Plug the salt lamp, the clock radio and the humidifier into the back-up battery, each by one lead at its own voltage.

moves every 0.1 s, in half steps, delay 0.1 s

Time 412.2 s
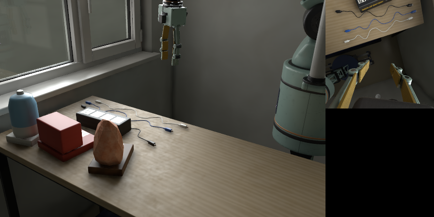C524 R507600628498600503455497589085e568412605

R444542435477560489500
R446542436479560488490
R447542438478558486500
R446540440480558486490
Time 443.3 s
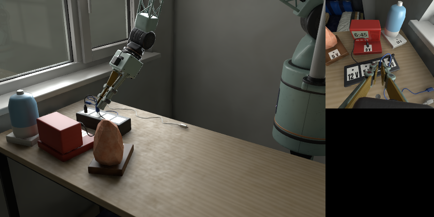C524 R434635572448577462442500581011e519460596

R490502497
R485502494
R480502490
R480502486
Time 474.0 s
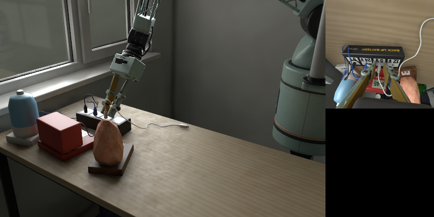C524 R444639562463581454578500438030e518461594

R536450532500500500500
R553444539498492501500
R576450542495472504500
R595464537489452506500
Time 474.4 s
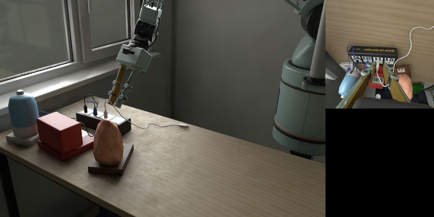C524 R455627570464579451582502443030e527450602

R601486529487438506500
R598502521487434505500
R592514515487432500500
R587520513487430498500
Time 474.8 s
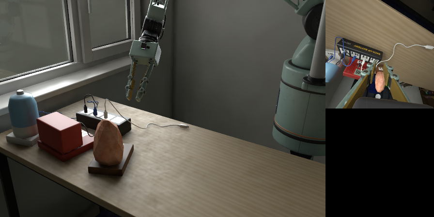C524 R472626574481575436597505477030e529452613

R580524511489430498500
R573526511490432497500
R568524508492432496500
R563526506494432496500
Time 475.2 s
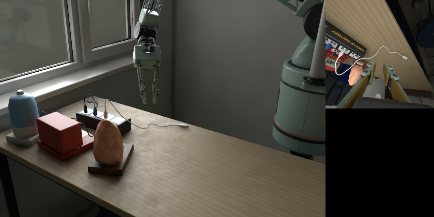C524 R488630577513570430597506523030e524462619

R556528504496430493500
R553530505499432490500
R542530505501436489500
R533528504501442491500
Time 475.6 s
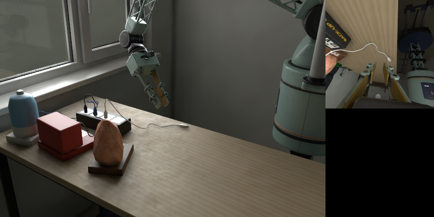C524 R499635578545567441577504564030e516473614

R522528503501454491500
R513524502504464492500
R507518502502476495500
R502510499503486497500
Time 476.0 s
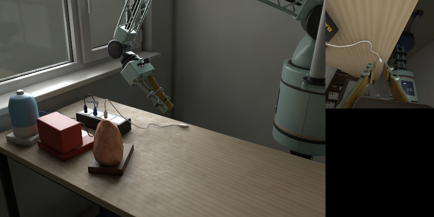C524 R503640579564565458554501584030e508484602

hold
R499502498
hold
hold
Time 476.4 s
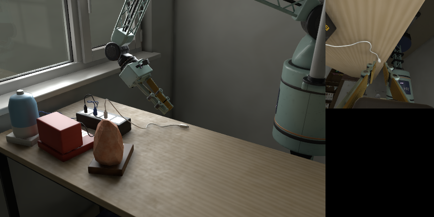C524 R503641579566564461551500586030e507485600

R512502492500494500500
R526506483500488500500
R537512473500482500500
R543516471500478500500
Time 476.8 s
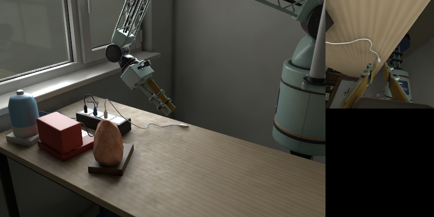C524 R508642576568564465545500589030e506484596

R545524466500476500500
R544528468502478499495
R537532473502482499500
R527532480500486500500
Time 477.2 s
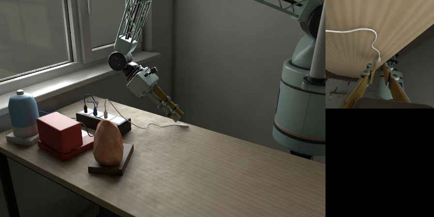C524 R516647570573564475533500595030e505486587

R517530488500490500500
R509526495
R503518497
R499512498
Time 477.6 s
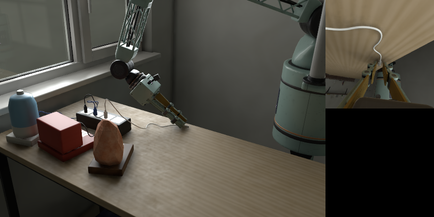C524 R520654567574564480527500596025e502491582

hold
hold
R500506500501500502490
R500506500501500502490
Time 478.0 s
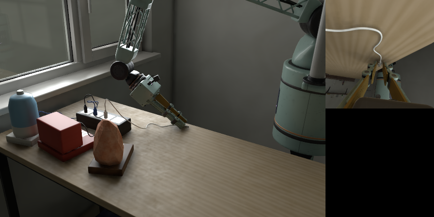C524 R520654567574564479527500596024e502491582

R500506500501500502490
R501504502501500502492
R501504502501500502492
R501504502500500500493
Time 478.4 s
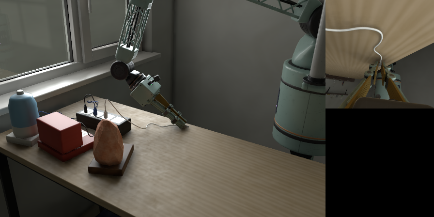C524 R520654567574564479527500596012e502491582

R498504501500500500494
R500504500500500500494
hold
R500504500501500502500
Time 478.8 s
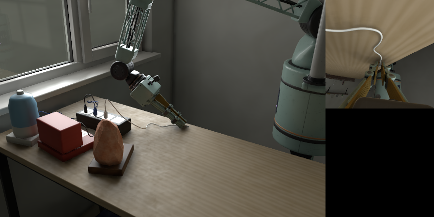C524 R520654567574564479527500596011e502491582

hold
hold
hold
hold
R497486499501498504500
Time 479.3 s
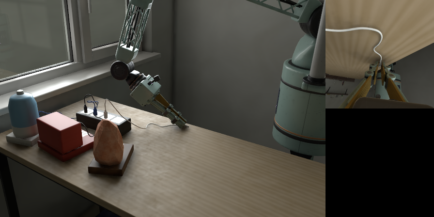C524 R520654567574564479527500596011e502491582

R494468496503496509500
R485450488505486521500
R476446479509476533500
R461446467512468542500
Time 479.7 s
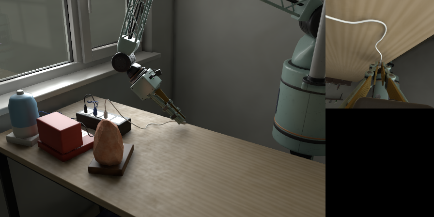C524 R517647566568572485521501598011e506481578

R452452457512462547500
R442458448509460550500
R438466443505460551500
R433470438501460552500
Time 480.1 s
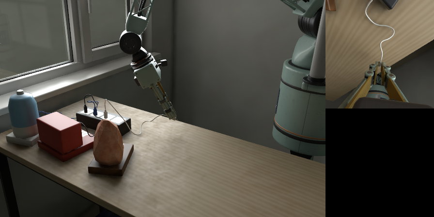C524 R506637555538592506492497600011e523452556

R427474434497460554500
R423476429493460553500
R422478427488462553500
R426482430483468548500
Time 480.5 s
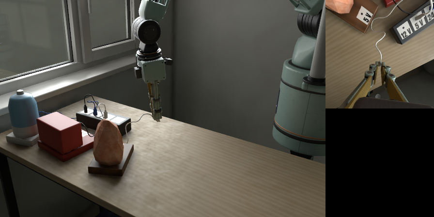C524 R490632541501600509466492594011e535440544

R433484434481472542500
R440488442481476536500
R447494448481478530500
R447498450479478530500
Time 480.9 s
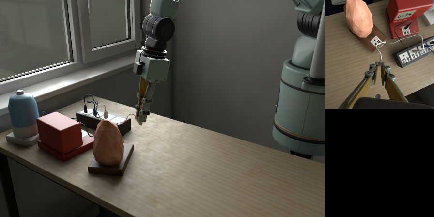C524 R477629528476597495451492587011e538437542

R447504448477478533500
R440508447472478535500
R440516449467478532500
R452526459467482526500
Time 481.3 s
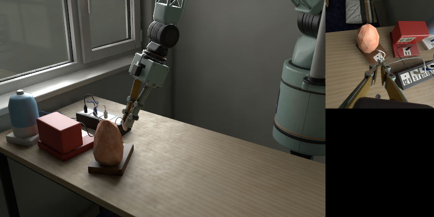C524 R465631517458587475439494579011e532443545

R469528472469486521500
R483528487477490514500
R492526496485494507500
R499518503492498503500
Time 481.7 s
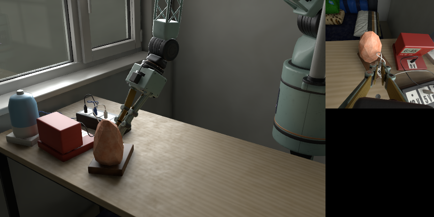C524 R461635512452578459434499575011e523454550

R499512504
R499504503498500501500
hold
hold
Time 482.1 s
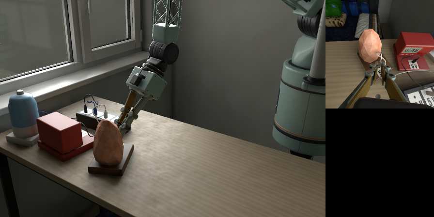C524 R461637512452577458434500575011e521455551

R503508497
R504514494
R504518494
R503520497
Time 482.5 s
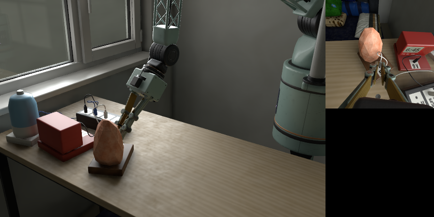C524 R461639512452577458434500575011e520457550

R499518503
R495514504
R496508506
R497504503
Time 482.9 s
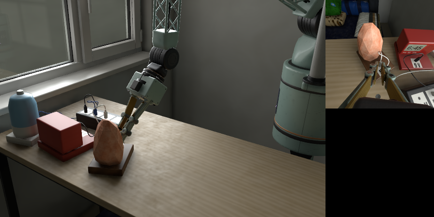C524 R461642512452577458434500575011e518460551

R499502503
hold
hold
R500506500
R500514500
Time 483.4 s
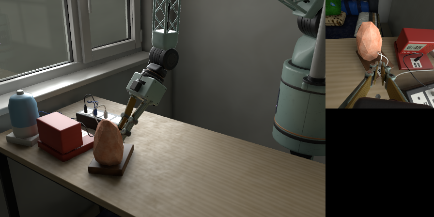C524 R461642513452577458434500575011e518460551

R500520500
R500520500
R500524500
R500528500
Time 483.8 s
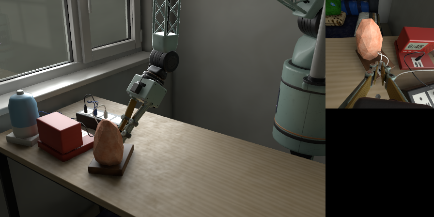C524 R461645513451576457434500575011e516463551

R500524500
hold
hold
R500508500
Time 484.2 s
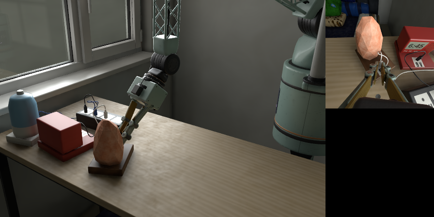C524 R461646512451575456434500575011e515465551

R500498500
R501496502
R501496502
hold
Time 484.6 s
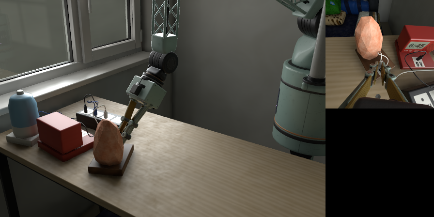C524 R460646512453577458434500575011e516463551

hold
R501500502
R501504502500500500518
R501506502
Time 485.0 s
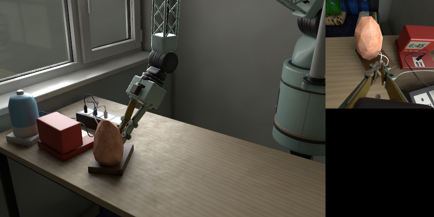C524 R461646512452577457434500575011e516464551

hold
hold
hold
hold
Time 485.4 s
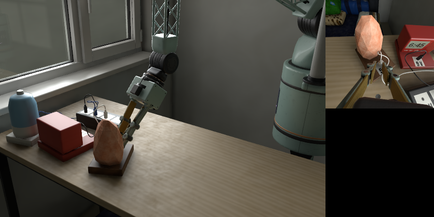C524 R461646513452577457434500575029e516464551

hold
hold
R506488506
R515472514
R527450524499502498500
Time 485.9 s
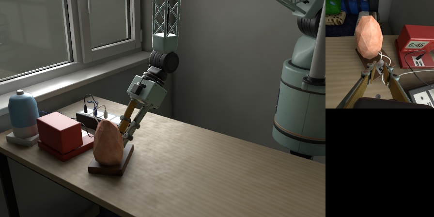C524 R462645513452577458434500575030e516463551

R536436532
R542418536
R543404538499500498513
R542396536
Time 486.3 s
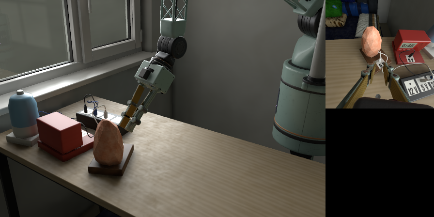C524 R469630520452577458435500576030e524451556

R540396537499498498525
R536402532
R532414527500498500526
R524430521
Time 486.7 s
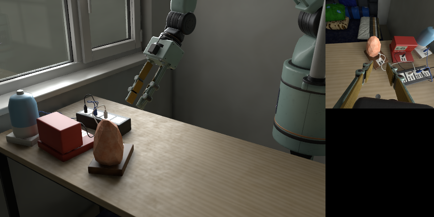C524 R477609527451577458435500576059e540431564

R518446517500498500515
R510466511
R506482504499498498500
R503494501
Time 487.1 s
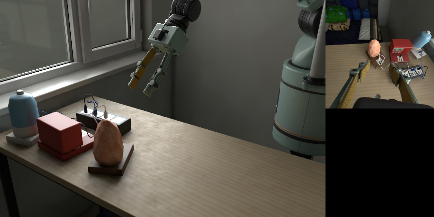C524 R481599530451577458434500575080e551420567

hold
hold
hold
hold
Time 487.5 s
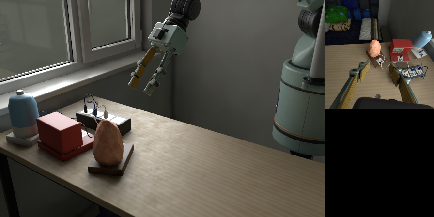C524 R481599530452577457434500575080e552420568

hold
hold
hold
hold
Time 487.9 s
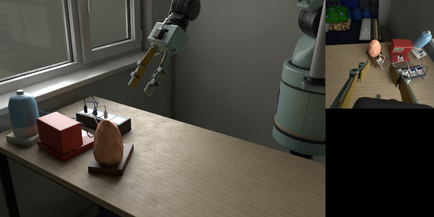C524 R481599531452577457434500575080e552420568

hold
hold
hold
hold
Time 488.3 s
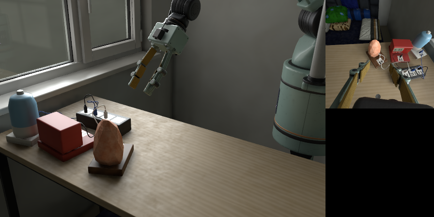C524 R481599531452577457434500575080e552420568

done
